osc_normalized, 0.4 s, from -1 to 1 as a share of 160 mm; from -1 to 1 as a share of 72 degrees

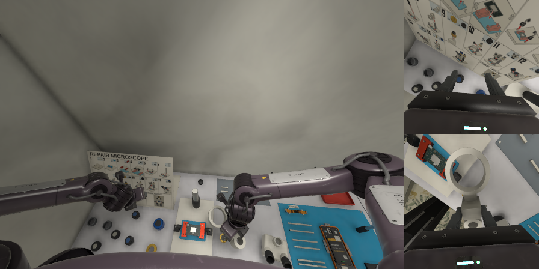R 252 -101 141, -12 0 -99, 71 -70 -9, 44. L 341 323 156, 31 15 -94, 42 -91 0, 66. Base. Head 5 48. Camera 135 9 837, 67 6 -74, 9 -100 0

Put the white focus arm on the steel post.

[0.125, 0.211, 0.242, 0.033, -0.074, 0.451, 0.39, 0.000, 0.000, 0.000, 0.000, 0.000, 0.000, -0.20, 0.000, 0.000, 0.000, 0.000, 0.000]
